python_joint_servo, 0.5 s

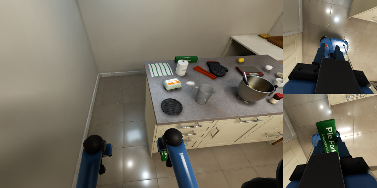R joints -12 -12 132 -2 -111 12, 365 -163 232, 16 1 -99, 0 -100 -1, 44. L joints -12 -11 131 -2 -111 11, 368 159 234, 16 0 -99, 0 -100 0, 31. Torso joints 826. Base. Head -6 46. Camera 109 -11 954, 69 -7 -72, -10 -99 0
right.servo_j([-0.209, -0.208, 2.296, -0.031, -1.929, 0.201])
right.gripper.move(0.044)
left.servo_j([-0.212, -0.199, 2.291, -0.034, -1.931, 0.196])
left.gripper.move(0.031)
torso.move(0.826)
base.move(0.000, 0.000, 0.000)
head.move(-0.100, 0.799)

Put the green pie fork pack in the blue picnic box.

right.servo_j([-0.212, -0.204, 2.293, -0.032, -1.930, 0.203])
right.gripper.move(0.041)
left.servo_j([-0.208, -0.197, 2.288, -0.032, -1.931, 0.193])
base.move(-0.016, -0.016, 0.000)
